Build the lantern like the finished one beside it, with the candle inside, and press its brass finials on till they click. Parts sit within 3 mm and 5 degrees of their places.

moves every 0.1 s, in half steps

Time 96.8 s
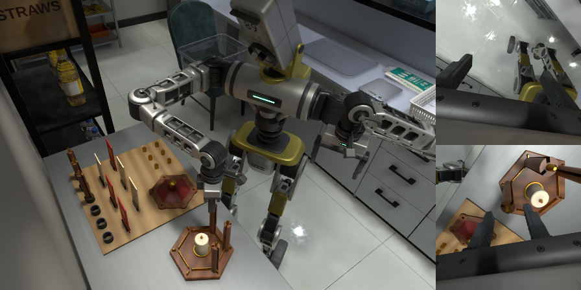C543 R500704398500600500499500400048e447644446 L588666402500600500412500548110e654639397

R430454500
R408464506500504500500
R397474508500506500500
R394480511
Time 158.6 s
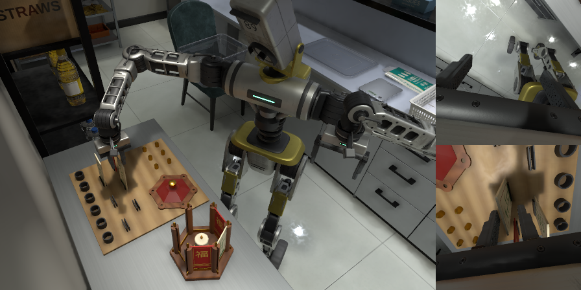C543 R414720450500600500417500445030e428646519 L588666402500600500412500548110e654638397

R501522498
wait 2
R500498500500500500470
hold
R500500500
hold
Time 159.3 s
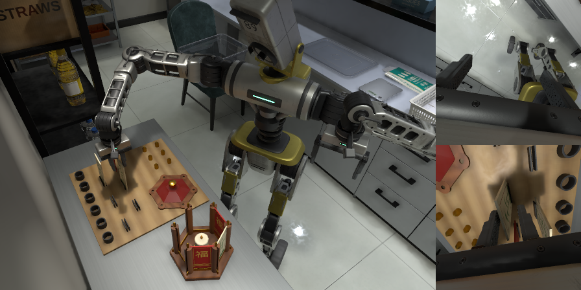C543 R414721450500600500417500445030e428647518 L588666402500600500412500548110e654638397

hold
hold
hold
hold
R500498500
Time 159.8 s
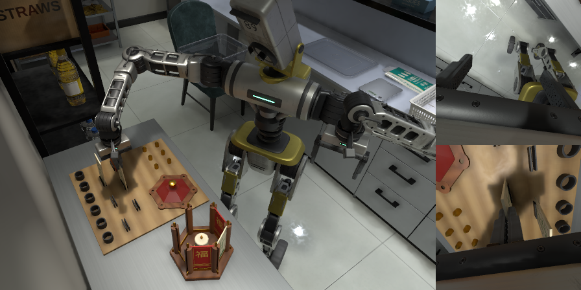C543 R414721450500600500417500445002e428647518 L588666402500600500412500548110e654638397

R500486500
R500472500
R500452500
R504436498500498500500
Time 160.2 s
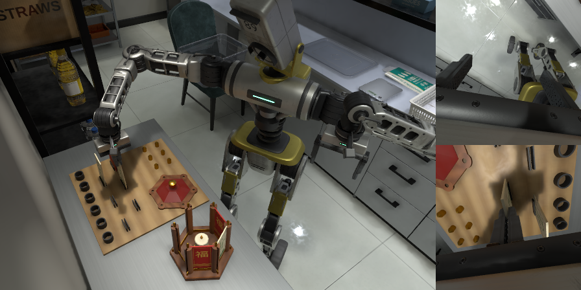C543 R414715450500600500417500445002e428646519 L588666402500600500412500548110e654638397

R521430486500492500500
R542432474500484500500e496480485 Le500502500
R560434463500478500500
R572436454500474500500
